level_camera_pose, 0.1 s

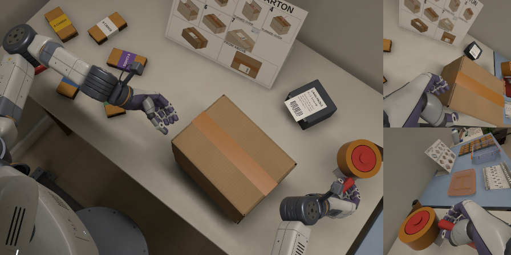R 422 1131 233, 37 55 75, 78 25 -57, 17, tips 14 37 125, 21 70 125, 4 68 124, -12 64 120, -28 67 109. L -59 1061 383, 62 44 -66, -29 -64 -71, 55, tips 15 -12 124, 21 -82 125, 4 -82 125, -12 -83 122, -27 -84 109. Base. Camera 1317, 0 94 33, 100 0 0
R605783308537555575578525443017t500500500i500500500m500500500r500500500l500500500 L485765346562544434471436429055t500500500i500500500m500500500r500500500l500500500 B500500500

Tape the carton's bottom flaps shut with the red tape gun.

R610794306534558574586513450002t502528488i501484496m500496499r500495499l500499500 L491775355568524430466426442055
